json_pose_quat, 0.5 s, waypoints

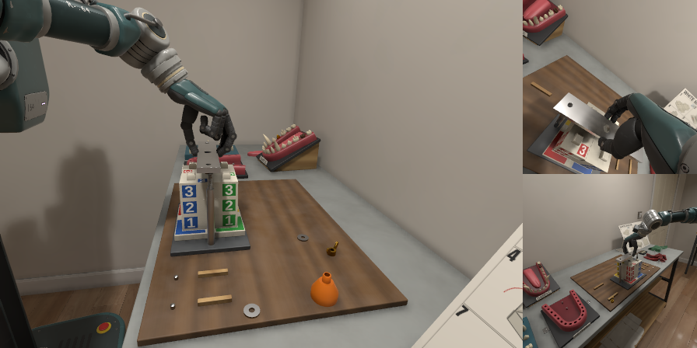R 468 -251 1009, 1 0 -100, 99 -15 1, 34, tips 15 21 124, 23 70 125, 6 70 125, -10 42 56, -22 42 51. Camera 378 -785 1151, 34 88 -34, 94 -35 5
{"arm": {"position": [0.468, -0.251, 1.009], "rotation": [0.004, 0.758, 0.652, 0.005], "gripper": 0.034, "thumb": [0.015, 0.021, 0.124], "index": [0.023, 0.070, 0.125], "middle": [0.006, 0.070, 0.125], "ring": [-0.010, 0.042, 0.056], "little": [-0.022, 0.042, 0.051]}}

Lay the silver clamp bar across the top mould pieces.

{"arm": {"position": [0.469, -0.253, 1.000], "gripper": 0.019, "thumb": [0.018, 0.052, 0.115], "index": [0.022, 0.054, 0.121], "middle": [0.005, 0.056, 0.120], "little": [-0.021, 0.041, 0.051]}}
